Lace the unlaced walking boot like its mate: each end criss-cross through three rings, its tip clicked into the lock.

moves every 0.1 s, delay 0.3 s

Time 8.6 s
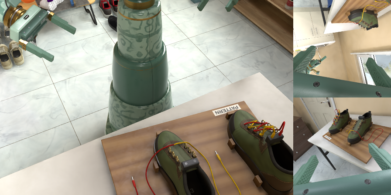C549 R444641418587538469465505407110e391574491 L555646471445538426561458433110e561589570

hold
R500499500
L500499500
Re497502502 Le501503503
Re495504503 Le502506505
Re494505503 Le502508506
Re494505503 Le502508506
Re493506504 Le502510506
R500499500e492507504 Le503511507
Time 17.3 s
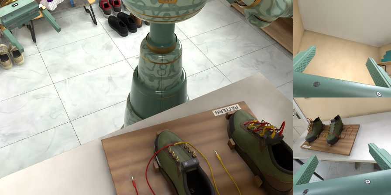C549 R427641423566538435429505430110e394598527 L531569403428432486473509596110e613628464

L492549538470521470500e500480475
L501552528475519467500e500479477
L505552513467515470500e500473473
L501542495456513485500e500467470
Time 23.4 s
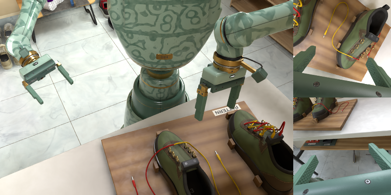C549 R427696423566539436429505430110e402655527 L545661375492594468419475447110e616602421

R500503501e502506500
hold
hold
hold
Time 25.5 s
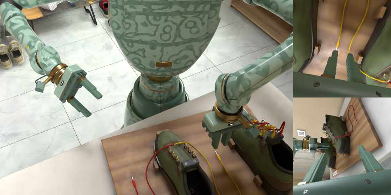C549 R463682396573528438451585481068e382651488 L553693370501600493406499466020e610619413

R508495494504502496500 L502507499500501500500
R509494495504502495500 L502507499501501500500
R508494495504502495492 L502507499
R507494493505502495500 L502507499
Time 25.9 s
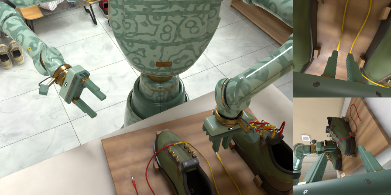C549 R467679393574526438458590488068e380644478 L554696369502600493406500466020e610621413

R509494492506503494500 L502506499
R512493491507503493500 L502505499
R512493491507503493500 L502505499
R512494492507503493500 L501505499
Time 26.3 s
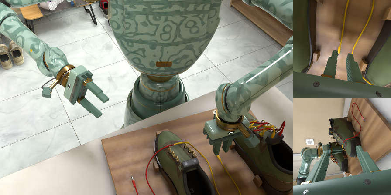C549 R470677390574525437465594496060e379640471 L555699368502600494406500467020e609623413

R512494492507503493500 L501506499
R516494490507503491491 L501505499
R524495485509504487500e511522479
R530502484506504487493
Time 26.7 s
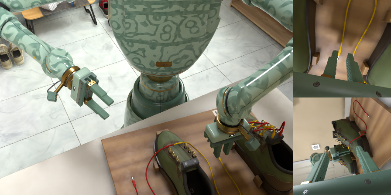C549 R475674386574524436475597507060e381640464 L555702368502600494406500467020e609624413

R531515487498502491500
R526521492493500495491
R517519496493500497500
R509513499
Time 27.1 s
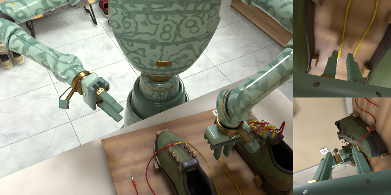C549 R485673380574518435492598518043e385649455 L556703367502600494406500467020e609625413

R504506501
R501501501499500500500
hold
hold
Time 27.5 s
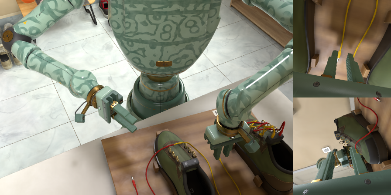C549 R493681377574509434497599510034e393666455 L555703367502600494406500467020e609625413

R500499500 L501501501
L501503501500501500500
L501504501
L501505501
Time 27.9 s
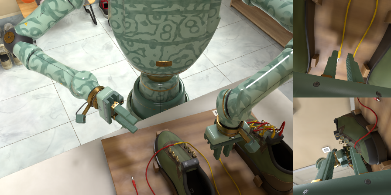C549 R494682377575508434497600510034e394667455 L556703367502600494406500467020e609625413

L502505501
L502505501
L501505500
L500505500
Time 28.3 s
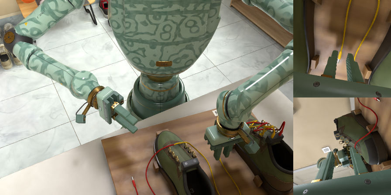C549 R494682377574508434497600509034e394667455 L556705368502600494405500468020e609626413

L500504500
L500504501
L500505501
L500506501
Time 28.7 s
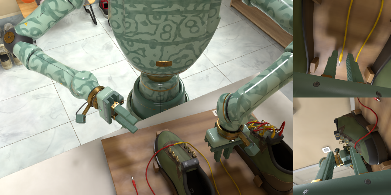C549 R494682377574508434497600509034e394667455 L556707368502600494405500468020e609627413

L500505500
L500504500
L500504500
L500505500
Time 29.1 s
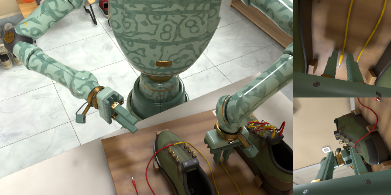C549 R494682377574508434497600509034e394667455 L556709368502600494405500468020e609628413

L500505501
L500500500
hold
hold
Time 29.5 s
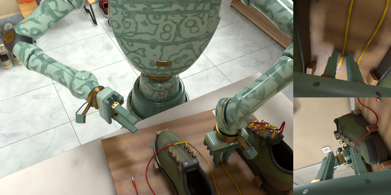C549 R494681377574508434497600509034e394667455 L556711368502600494405500468019e609630412

L500500501
hold
hold
L501500501500501500500
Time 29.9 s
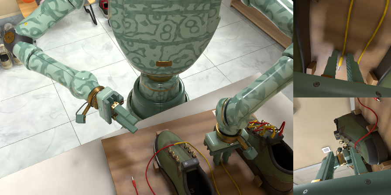C549 R494682377574508434497600509034e394667455 L556711367502600494405500468020e609629412

hold
L501500500
L501500500500500500480
hold
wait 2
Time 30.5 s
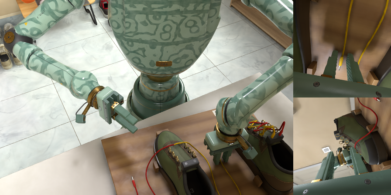C549 R494682377574508434497600509034e394667455 L557711368502600494405500469020e609629413

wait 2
L500491500
L499481502499499500500
L496473508499495501500
L493471516499488503500
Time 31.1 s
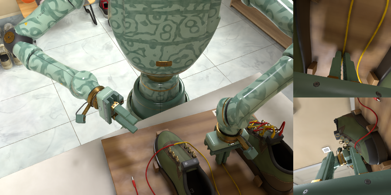C549 R494682377574508434497600509034e394667455 L557711368502600494405500469006e609629413

L488473527498479505500
L485477535496472507500
L483480538496469508500
L482480537496469508500
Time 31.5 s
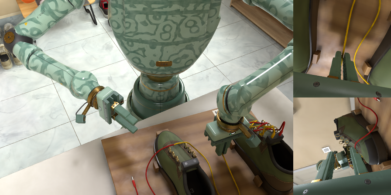C549 R494682377575508434497600509034e394667455 L555701371501600492408497460006e612624414

L480481529496468507500
L478482518497468507500
L477485506498468504500
L478487495498467501500
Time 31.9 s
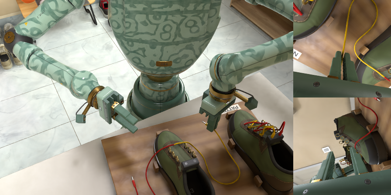C549 R494682377575508434497600509034e394667455 L548692386495599485435485426006e618622418

L478487485498467499500
L476488480499468499500
L475488477499467500500
L476489476498468500500
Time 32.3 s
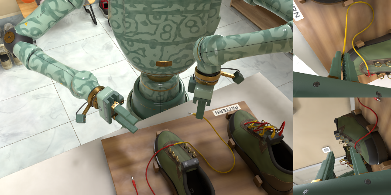C549 R494682377574508434497600509034e394667455 L539685390498598478479478405006e611620414

L476488477498468499500
L477489479498470499500
L482491483498477500500
L489494489498485500500
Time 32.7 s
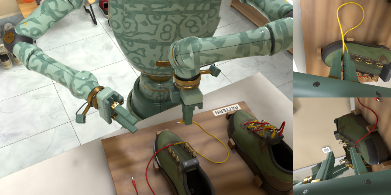C549 R494682377574508434497600509034e394667455 L528680380510597479527477406006e593618408

L495497495499493500500
hold
hold
hold
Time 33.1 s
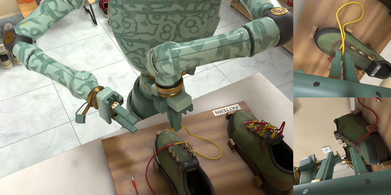C549 R494682377574508434497600509034e394667455 L520676373517597482558475422006e579617407

hold
hold
hold
hold
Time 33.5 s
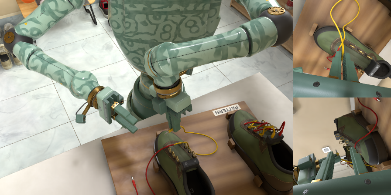C549 R494682377574508434497600509034e394667455 L520676373518597482559475423006e579617407

R505500497500499500500 L506505501500494500500
R511501493500498500497 L512512500501488501500
R519503488501497500500 L513516498501486501500
R524503484502496500500 L510517497501487501500
R524503484501495500500 L503514496501492501500e500515499
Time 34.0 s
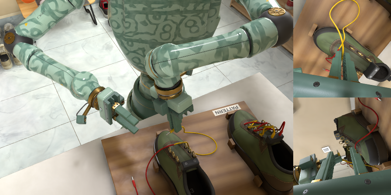C549 R495682376575508435497600509033e394667454 L522678373519597484563476427006e579617406

R522504485501496501503 L498511494500497500500
R517504489501498501500 L497505496
R512504492
R506503497
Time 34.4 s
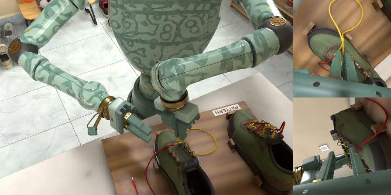C549 R505683369579509440497599511031e401668444 L524684371519598489574478437006e581623406

L500500501
hold
hold
hold
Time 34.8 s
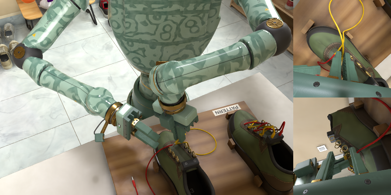C549 R509685366580510441496599511034e405669438 L524685370520597488574477437006e579624406

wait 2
L498502499500501500500
L497504497
L496504496
L496501495500501501500
L498500495499507500500
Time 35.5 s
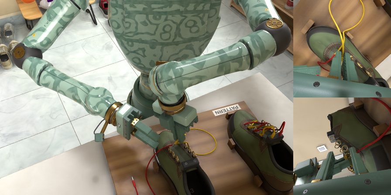C549 R509685366580510440496599511034e405669438 L524686370520597488574477436006e579625406

L500500495499513499500
L501499496499517499500
L502499496499518500500
L502499496499516500500
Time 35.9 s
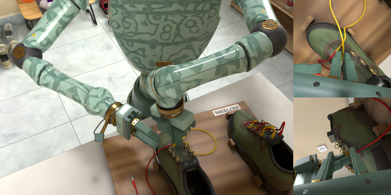C549 R509685366580510440496599511034e405669438 L522687368519597487571477433006e577625406

L502499497499514500500
L501499498499508500500
L500500500
hold
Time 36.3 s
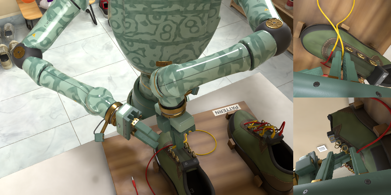C549 R509685366580510440496599511034e405669438 L523687366516597482554476419006e580624406

hold
hold
L498500499
L496500498
L496500498500501499500
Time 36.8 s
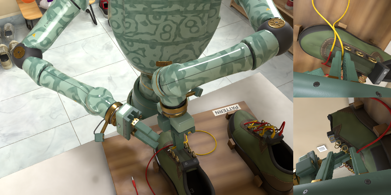C549 R509685366580510440496599511034e405669438 L523687365514597479546475415006e581624406

L496499498500503499500
L495499497499504499500
L495499497499505500500
hold
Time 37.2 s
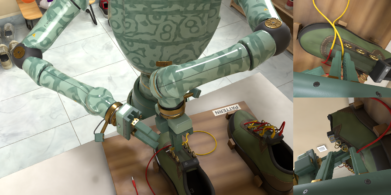C549 R509685366580510440496599511034e405669438 L522687364515597479545475414006e579624406

L499500500500501500500
L500500501
hold
hold
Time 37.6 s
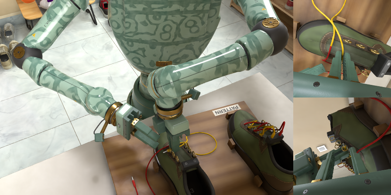C549 R509685366580510440496599511034e405669438 L520687363514596478540474412006e577624406

hold
hold
L500499501
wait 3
R503501495500500500480
R505503490
R507505487499499499500
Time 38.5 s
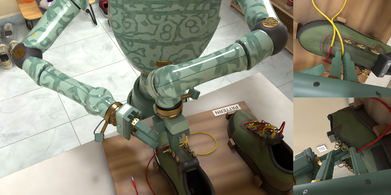C549 R509685366580510440496599511034e405669438 L520687364514596478540474412006e577624406

R507505487
R508504490
R508501493
R505500496
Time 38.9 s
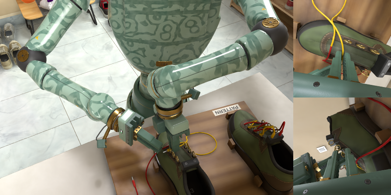C549 R511686362580509441496599511014e408671437 L520687363514596478540474412006e577624406

hold
hold
R500500501500500500486
hold
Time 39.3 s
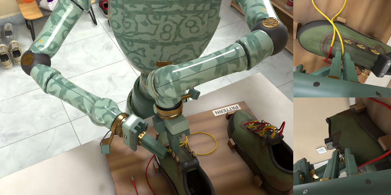C549 R514687359580509441497599510014e412672434 L520687363514596478540474412006e577624406

hold
hold
hold
hold
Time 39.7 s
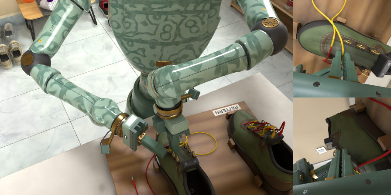C549 R514687359580509441497599511002e412672434 L520687363515596478540474412006e577624406

L500499500500500500510
L500499500500500500506
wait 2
R498499499 L500495502
R495499498 L499488504
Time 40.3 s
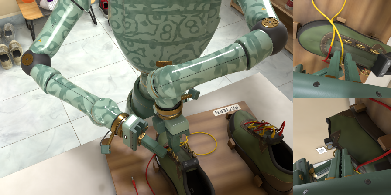C549 R514687359580509441497599511002e412672434 L520687363515596478540474412012e577624406

R492499497 L494484502
R492500497 L487485499500500500503
R490500496 L482490495501500499506
R488499495 L479496491
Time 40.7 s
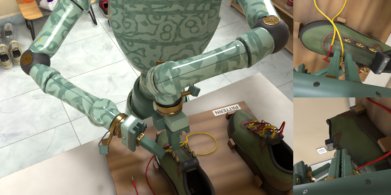C549 R513687358580509441497599511002e412672434 L519684364515596478540474412012e577622406

R487499495 L482503491501501499500
R487499495 L490511493
R490499496 L498514495
L501513497
